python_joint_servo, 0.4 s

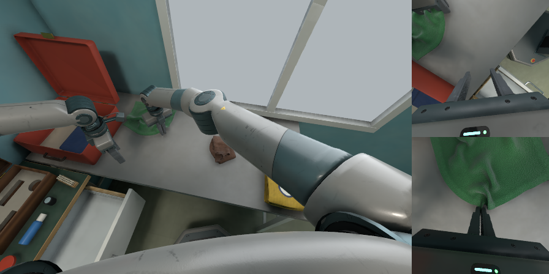R joints 71 -19 -111 25 94 -65 18, 691 144 209, 4 3 -100, 49 -87 0, 4. L joints 86 54 -111 115 76 -69 0, 515 303 318, 0 0 -100, -90 -43 0, 58. Torso joints 788. Base. Head -8 55. Camera 127 -7 937, 56 -8 -82, -14 -99 0
right.servo_j([1.232, -0.336, -1.934, 0.436, 1.641, -1.126, 0.310])
right.gripper.move(0.004)
left.servo_j([1.501, 0.938, -1.943, 2.008, 1.332, -1.205, -0.001])
left.gripper.move(0.058)
torso.move(0.788)
base.move(0.000, 0.000, 0.000)
head.move(-0.140, 0.961)

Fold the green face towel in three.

right.servo_j([1.348, -0.144, -1.979, 0.972, 1.555, -1.104, 0.674])
right.gripper.move(0.003)
left.servo_j([1.484, 0.909, -1.942, 2.010, 1.313, -1.201, 0.037])
head.move(-0.143, 0.959)
